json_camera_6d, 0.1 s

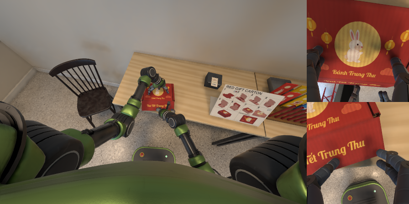R 94 60 895, 14 -14 98, 97 23 -11, 72, tips 0 -45 146, 12 44 147, -12 44 147. L 40 -77 931, 0 45 90, 100 -1 0, 126, tips 0 75 145, 12 -74 146, -12 -74 146. Base. Camera 1694, 0 -45 -90
{"right": {"position": [0.094, 0.060, 0.895], "rotation": [0.206, -0.965, -0.165, 0.968, 0.225, -0.107], "gripper": 0.072, "thumb": [0.000, -0.045, 0.146], "index": [0.012, 0.044, 0.147], "middle": [-0.012, 0.044, 0.147]}, "left": {"position": [0.040, -0.077, 0.931], "rotation": [-0.005, -0.895, 0.446, 1.000, -0.005, 0.001], "gripper": 0.126, "thumb": [0.000, 0.075, 0.145], "index": [0.012, -0.074, 0.146], "middle": [-0.012, -0.074, 0.146]}, "base": [0.000, 0.000, 0.000]}

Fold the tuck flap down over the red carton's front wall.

{"right": {"position": [0.092, 0.060, 0.897], "rotation": [0.205, -0.965, -0.164, 0.968, 0.224, -0.109], "gripper": 0.074, "thumb": [0.000, -0.047, 0.146], "index": [0.012, 0.043, 0.147], "middle": [-0.012, 0.044, 0.147]}, "left": {"position": [0.039, -0.074, 0.937], "rotation": [-0.005, -0.896, 0.444, 1.000, -0.006, 0.000], "gripper": 0.126, "thumb": [0.000, 0.075, 0.145], "index": [0.012, -0.074, 0.146], "middle": [-0.012, -0.074, 0.146]}, "base": [0.000, 0.000, 0.000]}
